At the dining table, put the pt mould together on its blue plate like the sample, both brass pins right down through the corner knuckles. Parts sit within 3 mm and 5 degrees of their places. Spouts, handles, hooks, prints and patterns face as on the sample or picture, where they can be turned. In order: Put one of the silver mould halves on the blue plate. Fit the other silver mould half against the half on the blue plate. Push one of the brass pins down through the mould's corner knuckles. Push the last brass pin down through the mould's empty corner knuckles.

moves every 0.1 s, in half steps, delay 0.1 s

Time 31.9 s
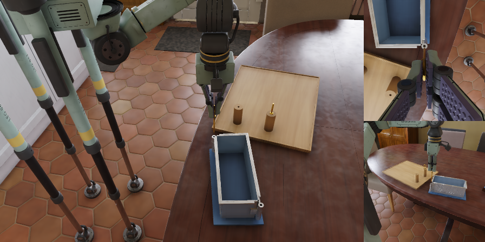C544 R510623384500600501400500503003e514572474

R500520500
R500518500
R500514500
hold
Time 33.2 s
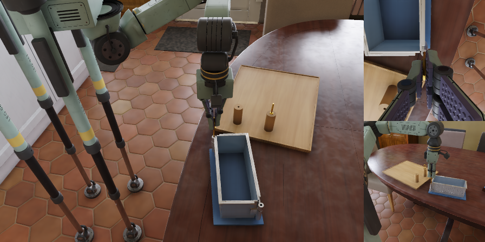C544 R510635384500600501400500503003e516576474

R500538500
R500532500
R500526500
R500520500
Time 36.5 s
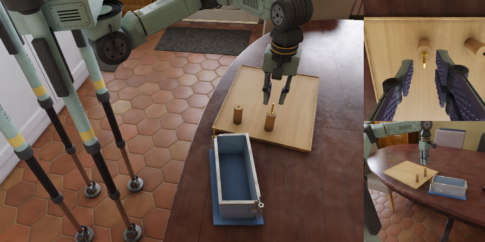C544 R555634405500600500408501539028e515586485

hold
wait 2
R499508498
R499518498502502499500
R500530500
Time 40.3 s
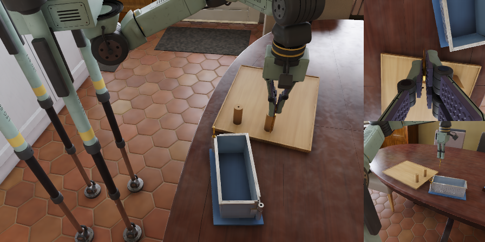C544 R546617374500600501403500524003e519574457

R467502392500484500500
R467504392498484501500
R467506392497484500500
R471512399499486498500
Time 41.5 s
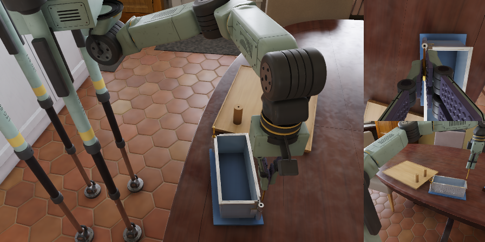C544 R532622330501600500400501502003e514576417

R500508500
R500514500
R500520500
R500520500
R500518500
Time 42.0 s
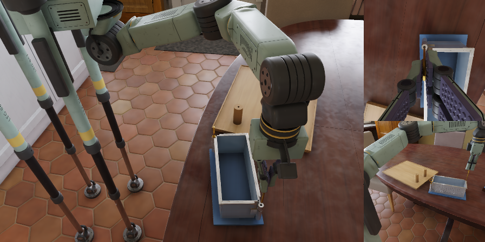C544 R532625330501600500400501502003e514577417

R500514500
R500508500
hold
hold
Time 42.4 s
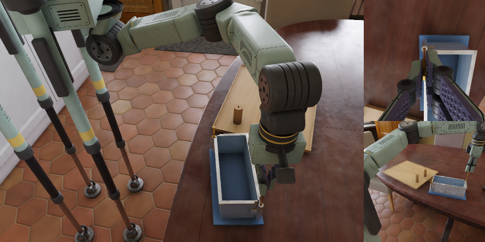C544 R532627330501600501400501502003e515579418

R500514500
R500524500
R500534500
R500538500
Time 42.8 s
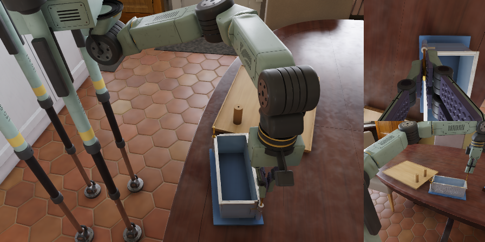C544 R532630330501600500400501502003e515579418

R500540500
R500540500
R500540500
R500540500
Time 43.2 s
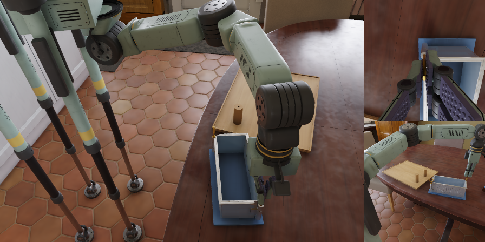C544 R532636330501600500400501502003e516582419

R500534500
R500528500
R500522500
hold
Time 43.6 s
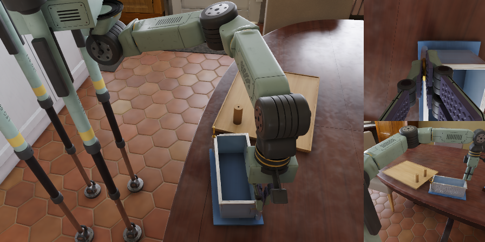C544 R532642330501600500400501502003e517585419

R500510500
R500504500
hold
hold
R500500500
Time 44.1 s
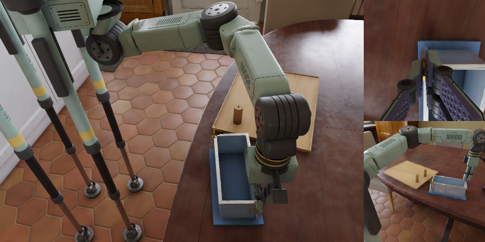C544 R532642330501600500400501502003e517585419

hold
hold
hold
R500500500500500500522
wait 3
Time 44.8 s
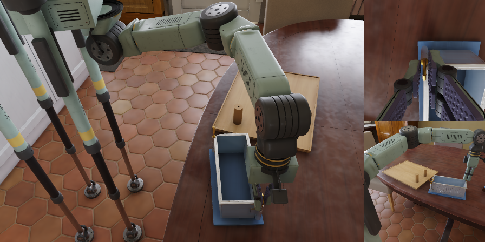C544 R532642330501600500400501502014e517585419

hold
hold
R500496500
R500484500
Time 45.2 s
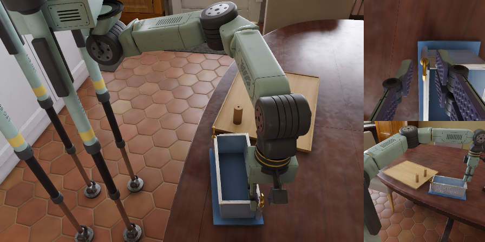C544 R532642330501600500400501502028e517585419

R498462501
R498432501
R494412508
R482410523
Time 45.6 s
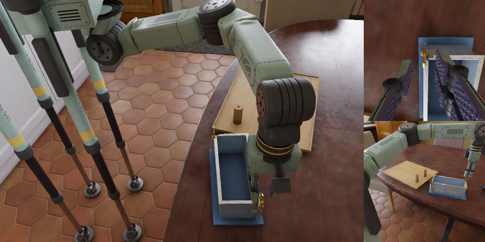C544 R532632330501600500400501502028e516582419

R476426533
R476450531
R483476520
R491492511
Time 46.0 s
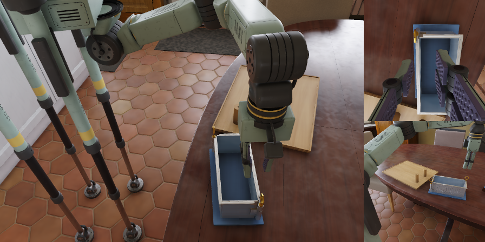C544 R527618336501600500400501503028e515573424

hold
hold
hold
hold
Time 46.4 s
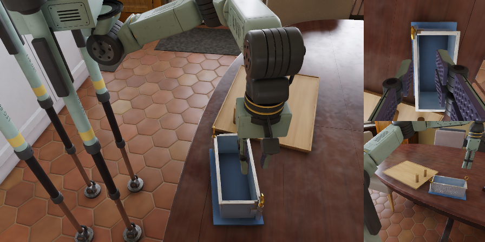C544 R527618337501600500400501502028e515573425

hold
hold
hold
hold
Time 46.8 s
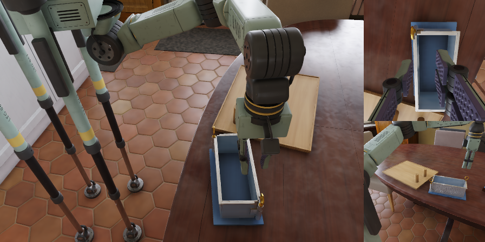C544 R527618337501600500400501502028e515573425

hold
hold
hold
hold
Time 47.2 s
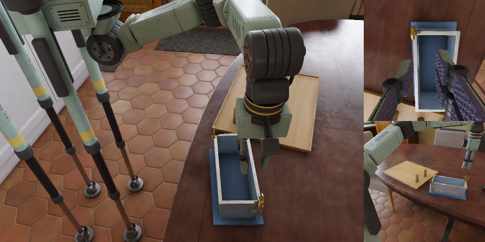C544 R527618337501600500400501502028e515573425

done
